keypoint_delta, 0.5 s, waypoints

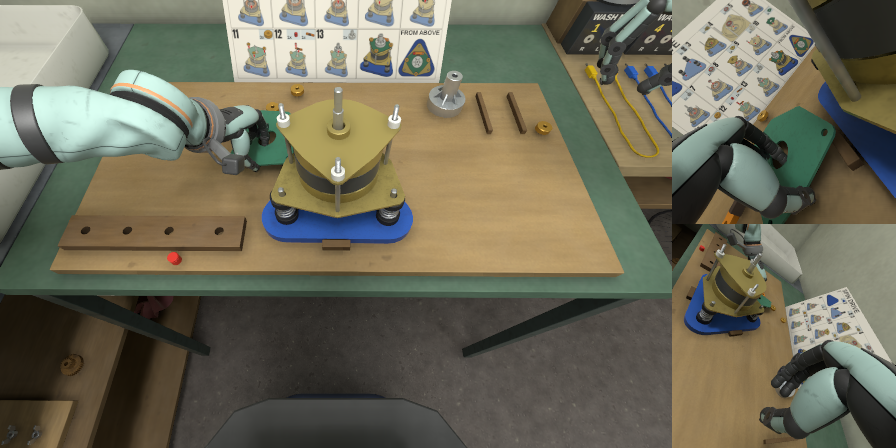R 302 213 292, 0 100 0, -81 0 58, 21, tips 13 22 104, 20 56 105, 5 56 105. L -124 397 354, 12 99 7, -35 11 -93, 21, tips 17 -16 105, 12 -61 105, 6 -38 53. Base. Head 0 46. Camera 1238, 0 87 49, 100 0 0

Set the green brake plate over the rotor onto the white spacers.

R500500500t500500500i500499500m500499500 L487477494506498514496501487t499473492i504527491m500500500 B500500500
